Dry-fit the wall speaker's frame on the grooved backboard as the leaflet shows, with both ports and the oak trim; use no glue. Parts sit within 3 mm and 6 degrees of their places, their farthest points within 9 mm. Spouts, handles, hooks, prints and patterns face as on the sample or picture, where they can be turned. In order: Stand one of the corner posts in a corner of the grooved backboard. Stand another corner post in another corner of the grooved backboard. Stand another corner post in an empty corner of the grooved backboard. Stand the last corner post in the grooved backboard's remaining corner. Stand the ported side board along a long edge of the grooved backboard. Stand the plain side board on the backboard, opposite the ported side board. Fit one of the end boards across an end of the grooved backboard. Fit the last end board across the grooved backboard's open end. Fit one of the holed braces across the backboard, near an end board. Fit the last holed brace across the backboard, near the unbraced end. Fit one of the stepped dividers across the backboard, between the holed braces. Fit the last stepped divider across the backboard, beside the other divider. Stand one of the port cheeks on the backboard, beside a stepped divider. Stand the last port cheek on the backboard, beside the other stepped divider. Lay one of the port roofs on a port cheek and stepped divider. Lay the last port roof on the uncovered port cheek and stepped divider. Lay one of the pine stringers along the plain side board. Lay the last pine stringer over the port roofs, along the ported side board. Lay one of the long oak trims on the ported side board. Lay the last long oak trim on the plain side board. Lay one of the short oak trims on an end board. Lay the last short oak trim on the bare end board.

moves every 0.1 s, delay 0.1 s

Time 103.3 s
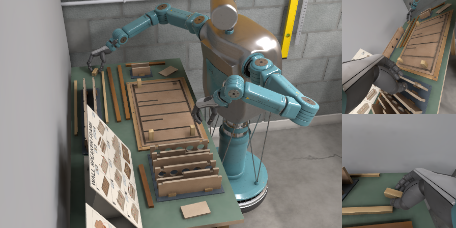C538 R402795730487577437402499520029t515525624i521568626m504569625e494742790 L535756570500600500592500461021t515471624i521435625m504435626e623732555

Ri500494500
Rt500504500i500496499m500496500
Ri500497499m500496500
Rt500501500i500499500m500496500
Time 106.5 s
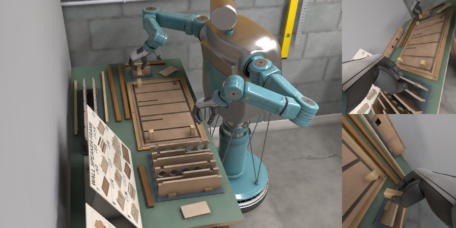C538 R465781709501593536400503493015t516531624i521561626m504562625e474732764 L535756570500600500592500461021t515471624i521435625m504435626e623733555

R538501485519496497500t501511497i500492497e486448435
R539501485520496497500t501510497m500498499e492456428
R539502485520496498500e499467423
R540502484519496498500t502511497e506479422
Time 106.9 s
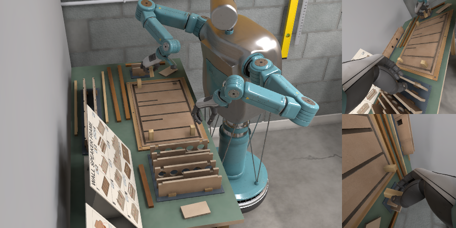C538 R479780704500582558401508489016t515531624i521561625m505563625e470717743 L535756570500600500592500461021t515471624i521435625m504435626e623732555

R541502484519496497500t502513496i499490497m500497499e514482423
R541503485519496497500t502514496e523484424 Le501501500
R540503485519496497500t502515495i499488496m500496498e529492429
R540504486519496497500m500496499e526507438
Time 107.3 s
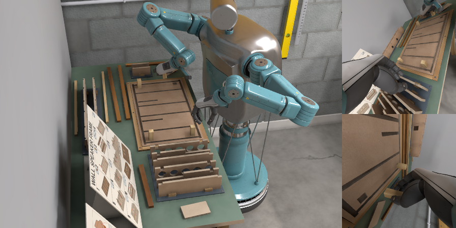C538 R498781698497560580402515486015t516531624i521561625m505563625e478708704 L535756570500600500592500461021t515471624i521435625m504435626e623732555

R532508489515496498500e519521453
R519515493509498499500
R508515497504499499500
R503509499
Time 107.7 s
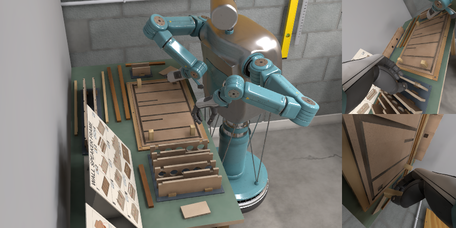C538 R507785695495547588403519485015t516532624i521561625m505562625e484716690 L535756570500600500592500461021t515471624i521435625m504435626e623732555

Rt501509498i499492497m500498499
hold
hold
Ri500492498
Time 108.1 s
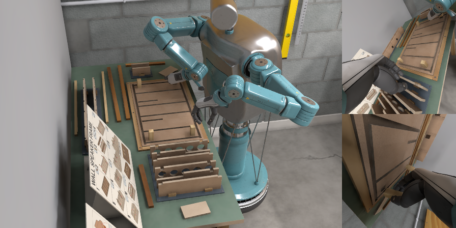C538 R507785695495547588403519485016t515531624i520561625m504562625e484716689 L535756570500600500592500461021t515471624i521435625m504435626e623732555

hold
hold
R499503500499500499500
R498506500498500497500e494507506
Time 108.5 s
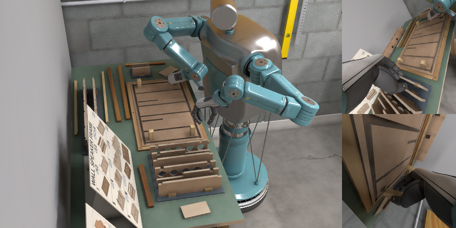C538 R507786695495547588403519484016t515531624i521561626m504562625e484716689 L535756570500600500592500461021t515471624i521435625m504435626e623732555

R499507500t501509498i500493498m500499500e493511505
R499507500500500499500e497509501
R498505497
R496501495t501508498i499494498
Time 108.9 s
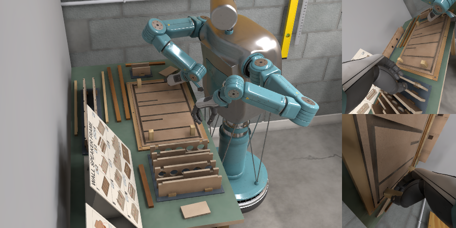C538 R506788695497548588404522484016t515531624i521561626m504563625e482719691 L535756570500600500592500461021t515471624i521435625m504435626e623733555

R498500497497500502500t501507498
R500499500493500504500t502506498
R502499502492500505500i500495498
R502499503492500505500t502507498e500499501
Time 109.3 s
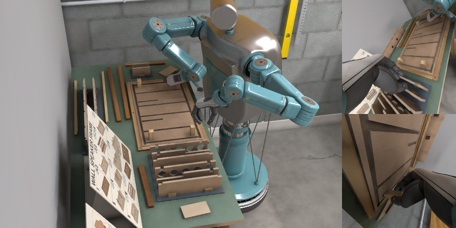C538 R506789694495553585403517483017t515530624i521561625m504563625e482719691 L535756570500600500592500461021t515471624i521435625m504435626e623732555

R501499502495500504500t502510498i500493498
Rt502512497i500492498m500498499
R500500500t502513497i499491498m500497499
Rt502512497
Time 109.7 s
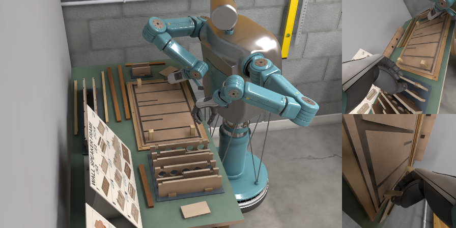C538 R506788695492558581402512482016t515531624i521561626m504563625e482718691 L535756570500600500592500461021t515471624i521435625m504435626e623732555

Rt502510497i499492497
Rt502509498i500493497m500498499
Rt502507498i500494498m500499499
R500499500i500495498
